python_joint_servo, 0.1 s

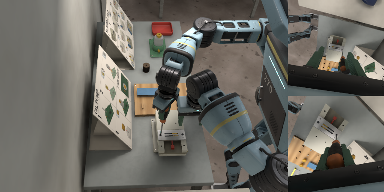R joints 107 1 -92 64 94 -90 104, 522 29 221, 0 0 -100, 65 76 0, 29. L joints 116 38 -82 99 -74 100 154, 452 164 347, 0 -9 -100, 100 0 0, 60. Torso joints 497. Base. Camera 667 791 1193, -5 -66 -75, -100 5 3
right.servo_j([1.861, 0.025, -1.600, 1.124, 1.641, -1.575, 1.811])
right.gripper.move(0.029)
left.servo_j([2.022, 0.667, -1.425, 1.728, -1.295, 1.740, 2.688])
left.gripper.move(0.060)
torso.move(0.497)
base.move(0.000, 0.000, 0.000)

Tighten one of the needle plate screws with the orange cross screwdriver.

right.servo_j([1.868, 0.017, -1.620, 1.116, 1.656, -1.562, 2.289])
right.gripper.move(0.000)
left.servo_j([2.023, 0.667, -1.424, 1.727, -1.295, 1.740, 2.688])
